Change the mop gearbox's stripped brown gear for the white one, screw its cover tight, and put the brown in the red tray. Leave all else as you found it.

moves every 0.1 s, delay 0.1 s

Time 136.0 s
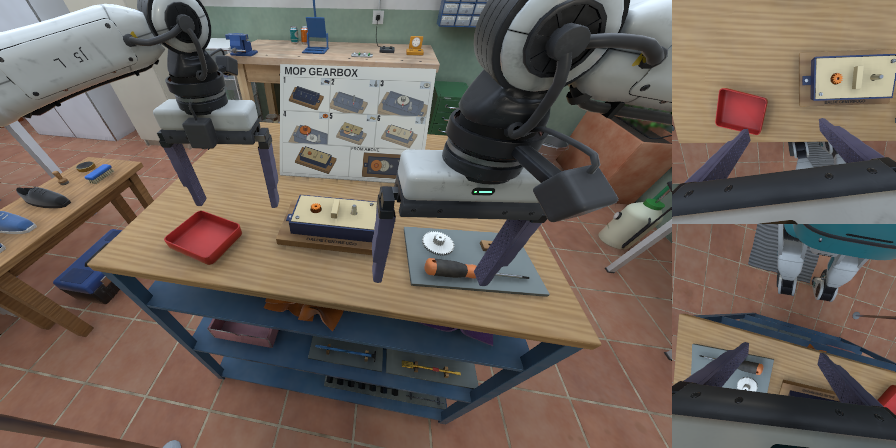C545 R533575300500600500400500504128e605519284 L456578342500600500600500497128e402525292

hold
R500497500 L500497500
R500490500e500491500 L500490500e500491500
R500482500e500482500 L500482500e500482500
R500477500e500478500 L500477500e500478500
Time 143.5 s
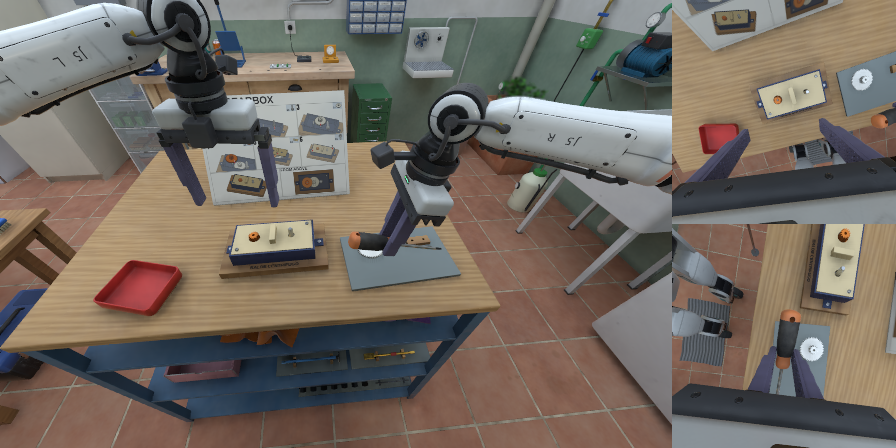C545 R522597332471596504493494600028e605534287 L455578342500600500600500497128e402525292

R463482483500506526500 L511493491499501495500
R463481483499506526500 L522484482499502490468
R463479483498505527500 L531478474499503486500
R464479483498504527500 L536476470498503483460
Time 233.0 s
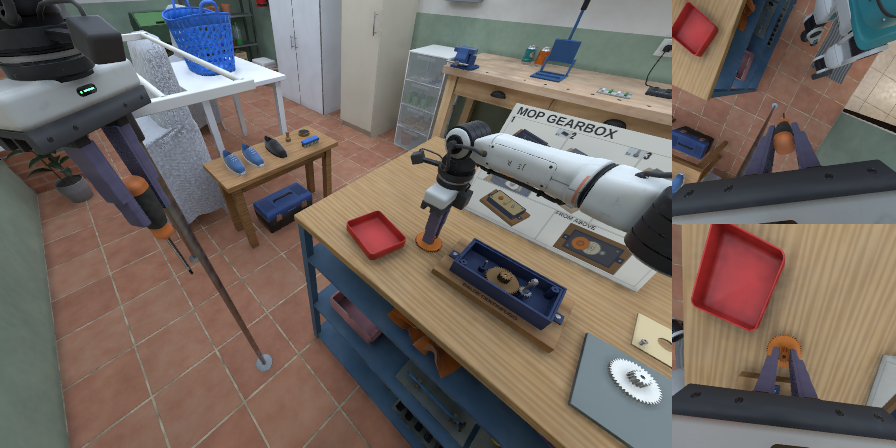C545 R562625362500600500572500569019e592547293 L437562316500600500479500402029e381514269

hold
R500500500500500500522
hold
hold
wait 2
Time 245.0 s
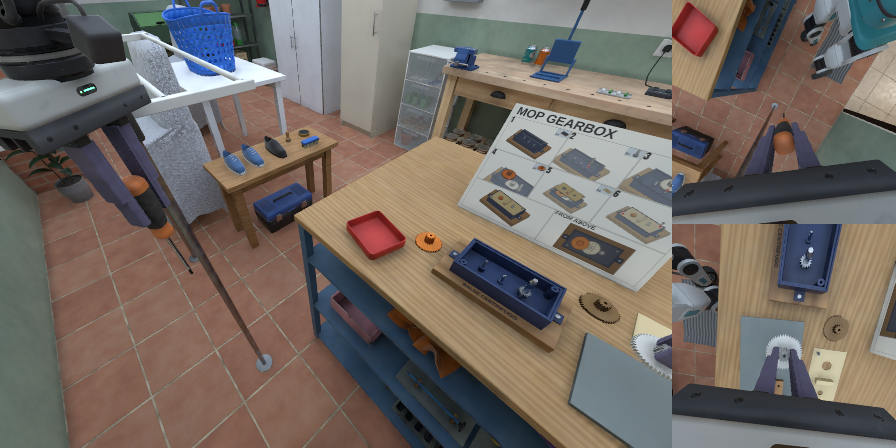C545 R624602288500600500573500569019e639538217 L437562316500600500479500402029e381514269

R469501539
R469501539
R469501539
R469502539e490497546
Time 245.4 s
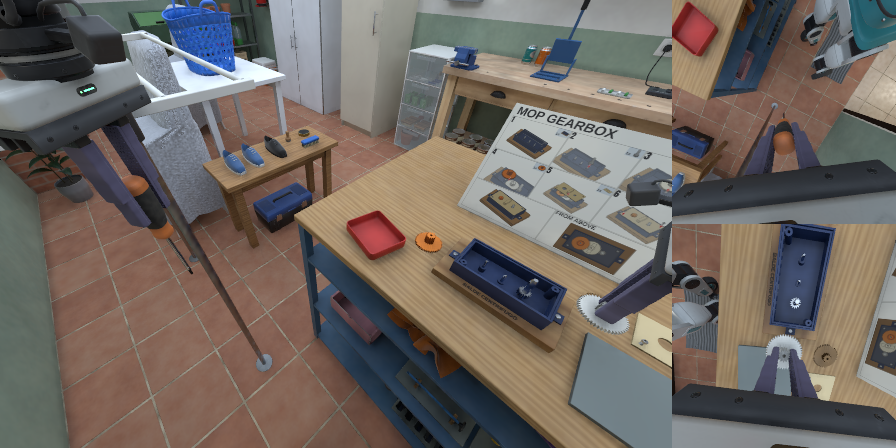C545 R610602305500600499573501569019e637538239 L437562316500600500479500402029e381513269

R469502539e487496545 Le500497500
R469502538e483497543
R472501535
R477500529
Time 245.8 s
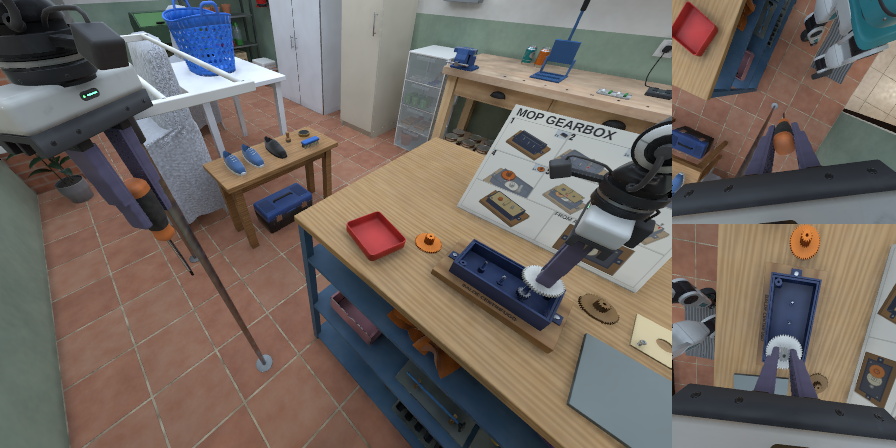C545 R596603322500600499573501569019e630537258 L437562316500600500479500402029e381513269

R487500516
hold
R500500500
hold
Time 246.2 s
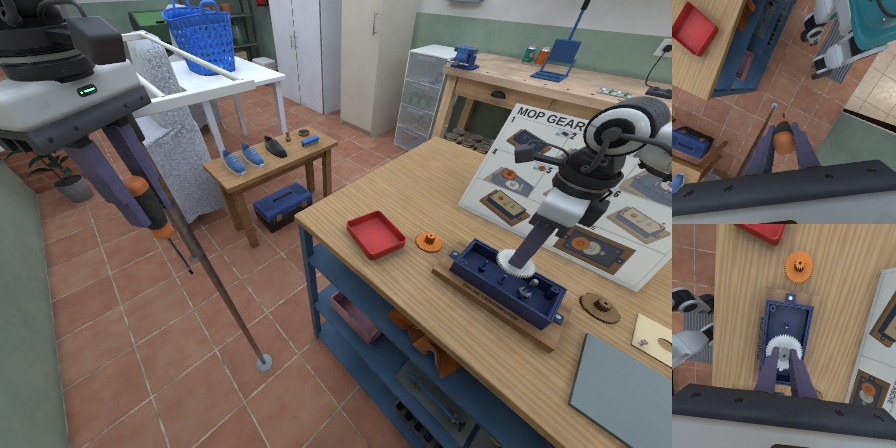C545 R591603328500600500573500569019e628537263 L437562316500600500479500402029e381513269

R500502500
R500510500
R501518499
R501520500
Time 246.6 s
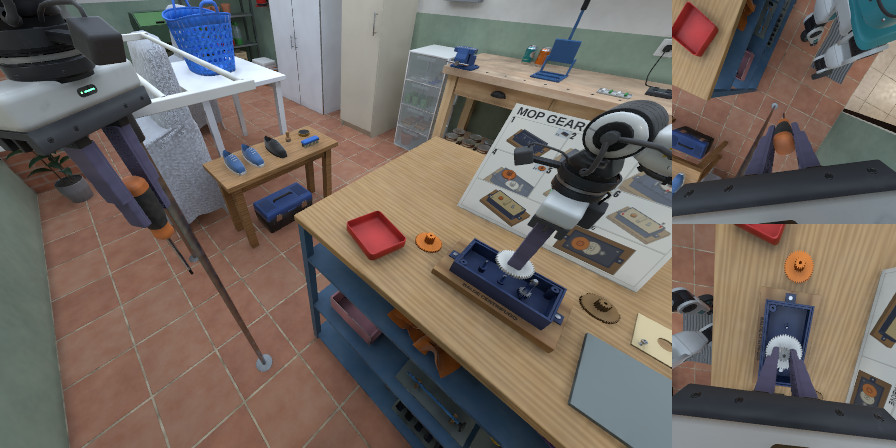C545 R591606328500600500573500569019e628538263 L437562316500600500479500402029e381513269

R500518500
R499513500
R500510500
R500510500
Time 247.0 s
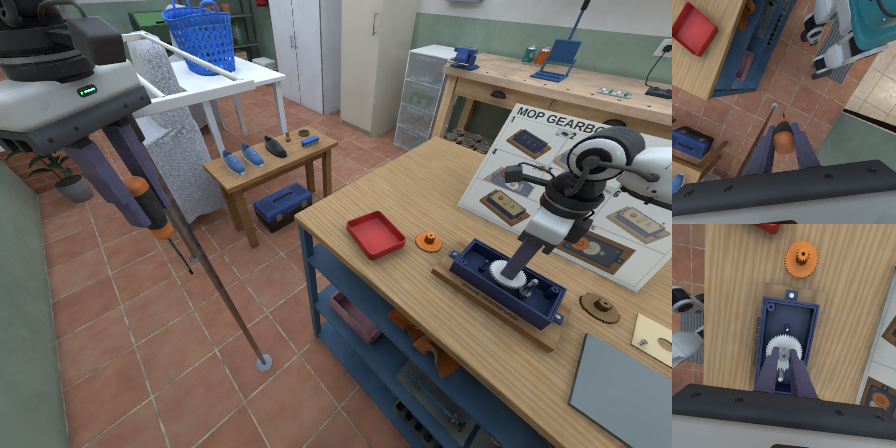C545 R591613328500600500573500569019e628541263 L437562316500600500479500402029e381513269

R500512500
R500512500
R500509500
R500505500
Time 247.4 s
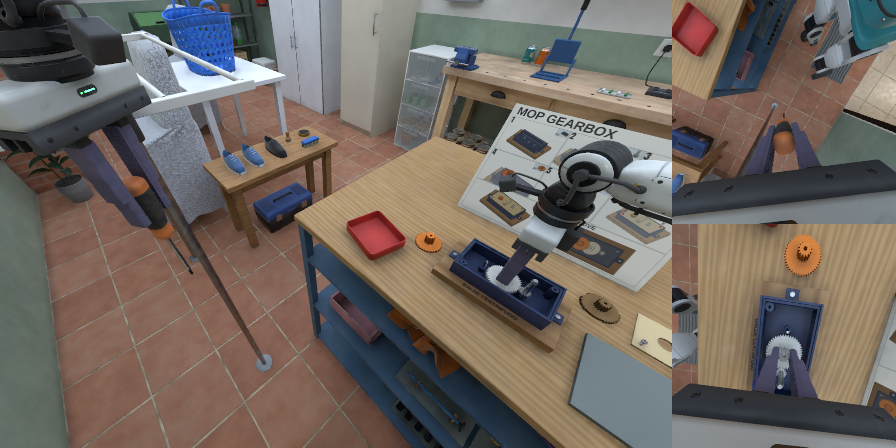C545 R591618328500600500573500569019e628542263 L437562316500600500479500402029e381513269

hold
hold
R500502500500500500522
hold
hold
